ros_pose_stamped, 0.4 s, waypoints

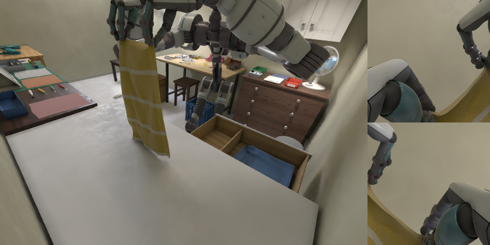R 762 -134 650, 41 3 -91, 91 6 41, 0, tips 20 45 154, 30 63 155, 5 60 154. L 801 40 660, 35 -25 -90, -73 54 -43, 0, tips 17 -44 155, 26 -62 154, 6 -61 155. Base. Camera 1265 421 736, -74 -38 -55, -49 87 5
right_pose: {position: {x: 0.7625, y: -0.1342, z: 0.6504}, orientation: {x: 0.669, y: 0.712, z: 0.155, w: 0.143}}
right_gripper: {position: 0.0000}
right_thumb: {thumb_x: 0.0201, thumb_y: 0.0446, thumb_z: 0.1537}
right_index: {index_x: 0.0300, index_y: 0.0629, index_z: 0.1549}
right_middle: {middle_x: 0.0054, middle_y: 0.0603, middle_z: 0.1543}
left_pose: {position: {x: 0.8007, y: 0.0395, z: 0.6598}, orientation: {x: -0.441, y: 0.870, z: -0.195, w: 0.104}}
left_gripper: {position: 0.0000}
left_thumb: {thumb_x: 0.0170, thumb_y: -0.0442, thumb_z: 0.1546}
left_index: {index_x: 0.0259, index_y: -0.0624, index_z: 0.1544}
left_middle: {middle_x: 0.0063, middle_y: -0.0608, middle_z: 0.1548}
base: {forward: 0.0000, left: 0.0000, turn_left: 0.000}

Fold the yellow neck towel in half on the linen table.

right_pose: {position: {x: 0.7624, y: -0.1340, z: 0.6506}, orientation: {x: 0.669, y: 0.712, z: 0.155, w: 0.143}}
right_thumb: {thumb_x: 0.0241, thumb_y: 0.0740, thumb_z: 0.1423}
right_index: {index_x: 0.0287, index_y: 0.0452, index_z: 0.1472}
right_middle: {middle_x: 0.0066, middle_y: 0.0515, middle_z: 0.1496}
left_pose: {position: {x: 0.8007, y: 0.0397, z: 0.6599}, orientation: {x: -0.441, y: 0.870, z: -0.195, w: 0.103}}
left_thumb: {thumb_x: 0.0240, thumb_y: -0.0782, thumb_z: 0.1418}
left_index: {index_x: 0.0291, index_y: -0.0448, index_z: 0.1465}
left_middle: {middle_x: 0.0065, middle_y: -0.0525, middle_z: 0.1503}
base: {forward: 0.0000, left: 0.0001, turn_left: 0.000}
